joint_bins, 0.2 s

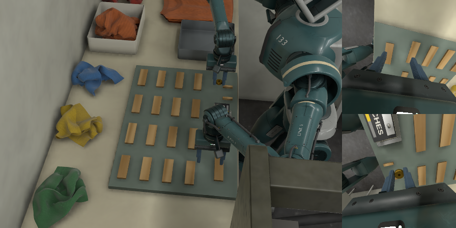R joints 90 37 -110 134 -104 76 12, 281 -112 111, -1 0 -100, 100 -5 -1, 24. L joints 73 75 -87 131 77 -83 -37, 325 288 124, 0 0 -100, 100 -7 0, 64. Torso joints 429. Base. Camera 439 1241 1334, 1 -69 -72, -100 -4 2

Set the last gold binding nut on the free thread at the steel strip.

127 93 137 110 137 131 144 44 128 128 128 128 128 128 128 148 128 128 128 128
